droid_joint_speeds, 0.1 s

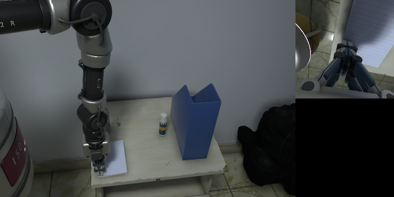R joints -27 88 101 0 -9 116, 332 155 23, 0 0 -100, 100 2 0, 0. Torso joints 54. Camera 389 -463 872, 13 75 -65, 99 -15 3

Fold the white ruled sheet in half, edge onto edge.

[-0.19, -0.17, 0.31, 0.01, -0.14, 0.18, 1.00, 0.000]
